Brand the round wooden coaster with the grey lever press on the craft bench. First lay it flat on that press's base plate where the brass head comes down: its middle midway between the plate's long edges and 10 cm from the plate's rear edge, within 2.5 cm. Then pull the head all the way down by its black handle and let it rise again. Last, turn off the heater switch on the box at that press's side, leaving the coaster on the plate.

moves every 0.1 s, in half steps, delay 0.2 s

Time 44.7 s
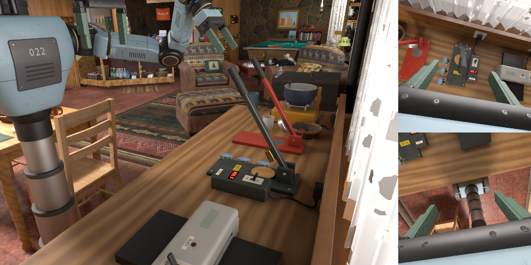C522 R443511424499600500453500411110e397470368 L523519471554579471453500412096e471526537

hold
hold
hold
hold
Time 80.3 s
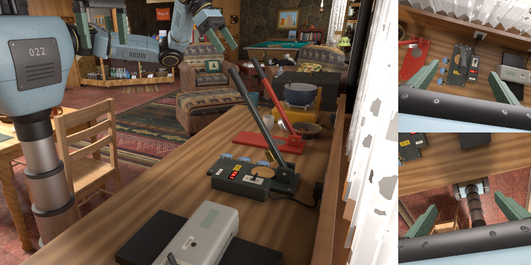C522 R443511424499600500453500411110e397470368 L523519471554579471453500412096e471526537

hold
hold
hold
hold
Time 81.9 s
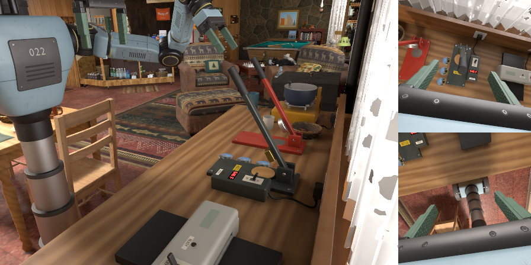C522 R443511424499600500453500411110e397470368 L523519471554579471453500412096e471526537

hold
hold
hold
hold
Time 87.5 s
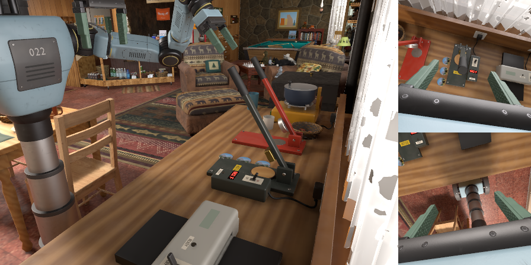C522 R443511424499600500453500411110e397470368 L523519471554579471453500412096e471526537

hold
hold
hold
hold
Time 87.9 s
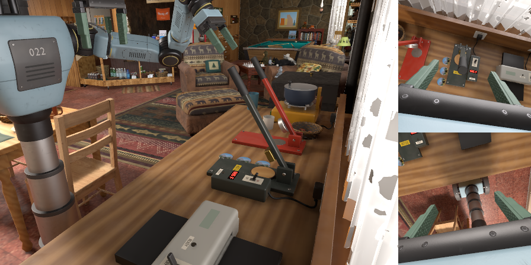C522 R443511424499600500453500411110e397470368 L523519471554579471453500412096e471526537

hold
hold
hold
hold
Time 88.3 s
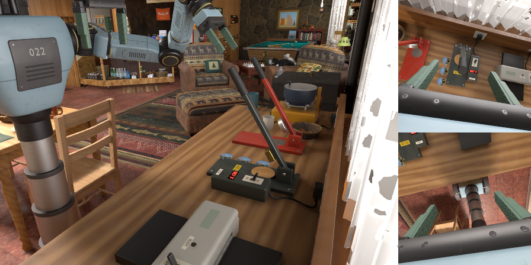C522 R443511424499600500453500411110e397470368 L523519471554579471453500412096e471526537

hold
hold
hold
hold
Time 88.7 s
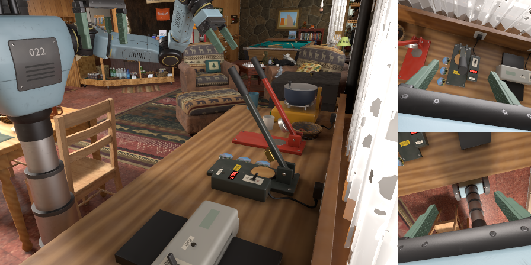C522 R443511424499600500454500411110e397470368 L523519471554579471453500412096e471526537

hold
hold
hold
hold
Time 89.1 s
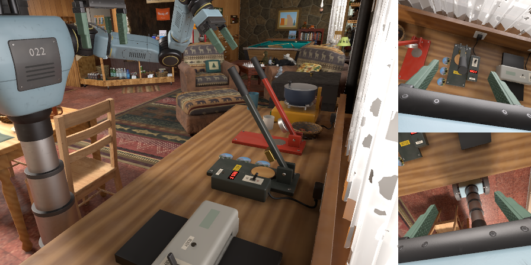C522 R443511424499600500453500411110e397470368 L523519471554579471453500412096e471526537

hold
hold
hold
hold
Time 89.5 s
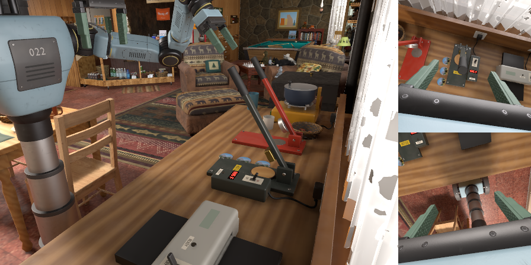C522 R443511424499600500453500411110e397470368 L523519471554579471453500412096e471526537

hold
hold
hold
hold
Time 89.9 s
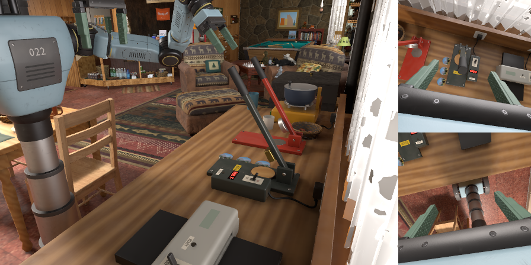C522 R443511424499600500453500411110e397470368 L523519471554579471453500412096e471526537

hold
hold
hold
hold
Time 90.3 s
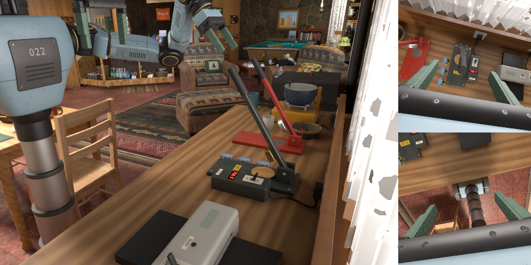C522 R443511424499600500453500411110e397470368 L523519471554579471453500412096e471526537

hold
hold
hold
hold
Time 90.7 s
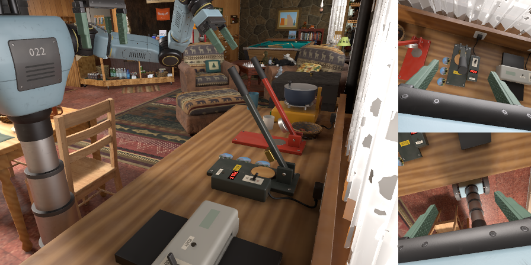C522 R443511424499600500453500411110e397470368 L523519471554579471453500412096e471526537

hold
hold
hold
hold
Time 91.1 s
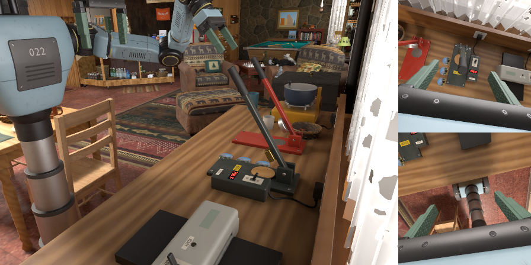C522 R443511424499600500453500411110e397470368 L523519471554579471453500412096e471526537

hold
hold
hold
hold
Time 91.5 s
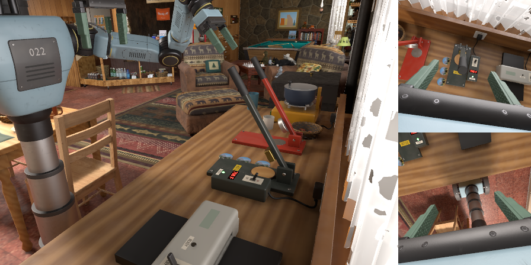C522 R443511424499600500453500411110e397470368 L523519471554579471453500412096e471526537

hold
hold
hold
hold
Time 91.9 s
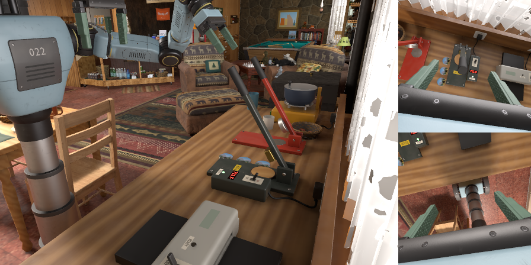C522 R443511424499600500453500411110e397470368 L523519471554579471453500412096e471526537

hold
L513516494500500500460
L525534485500500500460
L531544481500500500460
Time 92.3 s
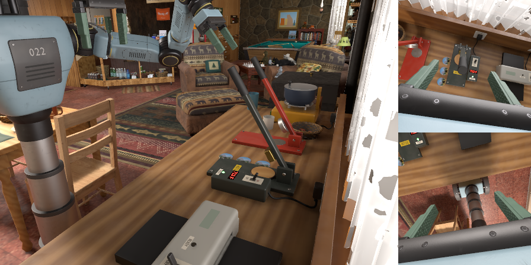C522 R443511424500600500453500411110e397470368 L524520471555579471453500412093e471527536

L534542482500500500460
L532542483500500500460
L530544483500500500465
L526538485
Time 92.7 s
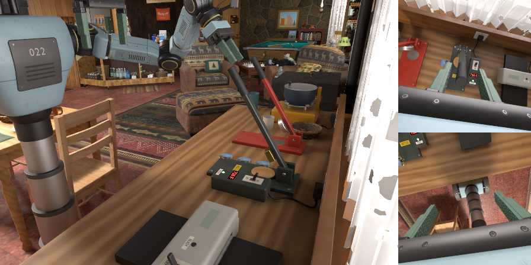C522 R443511424500600500454500411110e397470368 L532530466554579471453500412028e471530533

L519530489
L496524501
L473524514
L457528523
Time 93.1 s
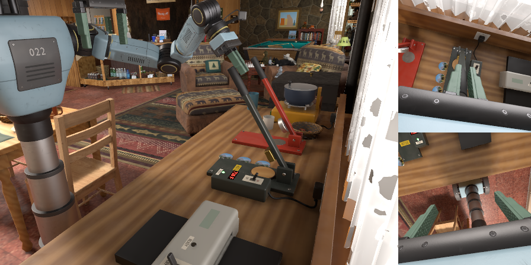C522 R443511424499600500454500411110e397470368 L535536464554579471453500412014e470533533

L448540528
L438554534500500500500
L428566537
L427578540
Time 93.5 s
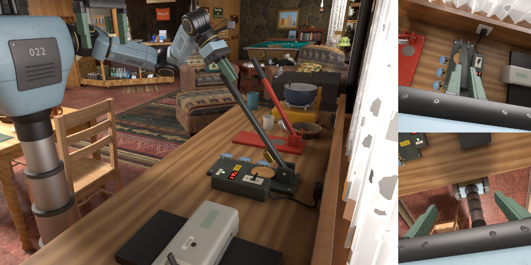C522 R443511424499600500454500411110e397470368 L522546471555578471453500411015e464539544

L431584539
L436590535
L440596533
L445602532e453496554
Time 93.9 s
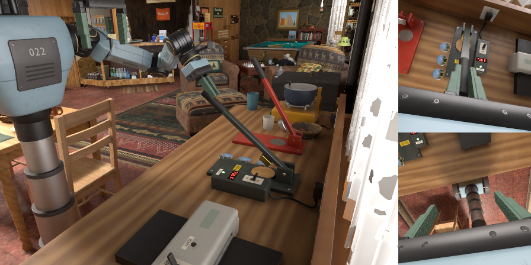C522 R443511424499600500453500411110e397470368 L510561477555578471453500412015e453542559

L453606529e458496544
L460610524
L465612522
L472612518
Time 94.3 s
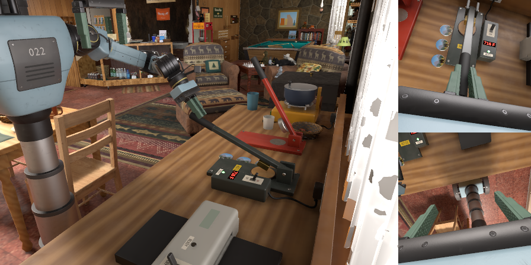C522 R443511424500600500454500411110e397470368 L500582482556578470453500412015e444542569

L478608516
L485594512
L491580510503500503500
L494562506
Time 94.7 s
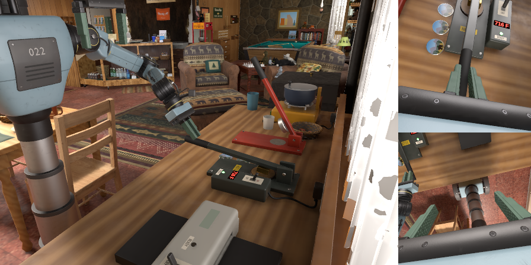C522 R443511424500600500454500411110e397470368 L496602485556578470453499412015e438549570

L496546506
L496528506
hold
L496520506
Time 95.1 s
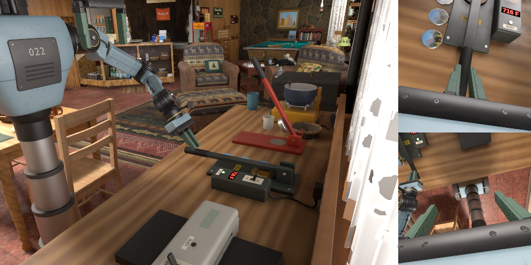C522 R443511424500600500454500411110e397470368 L496609485556577470453500412016e436552569

hold
hold
hold
hold
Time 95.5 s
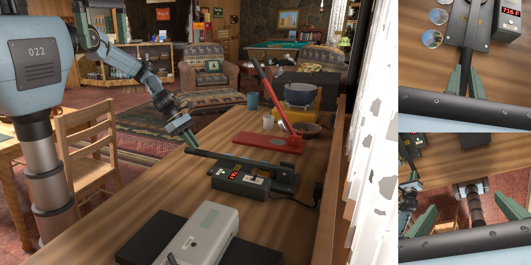C522 R443511424500600500454500411110e397470368 L496609485556577470453500412015e436552569

hold
hold
hold
hold
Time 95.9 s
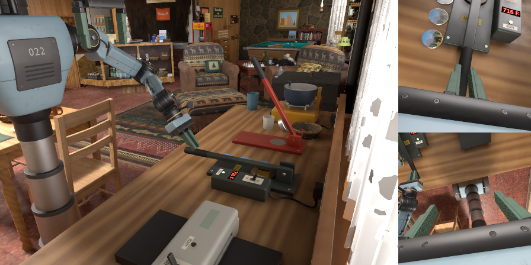C522 R443511424500600500454500411110e397470368 L496609485556577470453500412015e436552569

hold
hold
hold
hold
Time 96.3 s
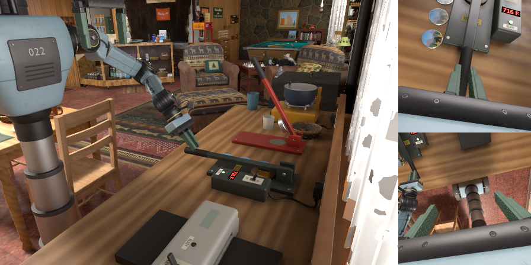C522 R443511424500600500454500411110e397470368 L496609485556577470453500412015e436552569

hold
hold
hold
hold
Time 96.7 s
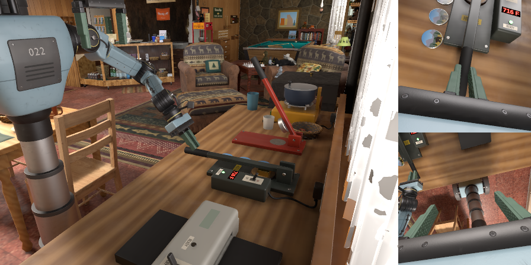C522 R443511424500600500454500411110e397470368 L496609485556577470453500412015e436552569

hold
hold
hold
hold
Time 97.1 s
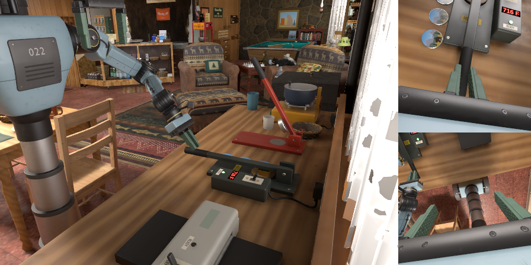C522 R443511424500600500454500411110e397470368 L496609485556577470453500412015e436552569

hold
hold
hold
hold
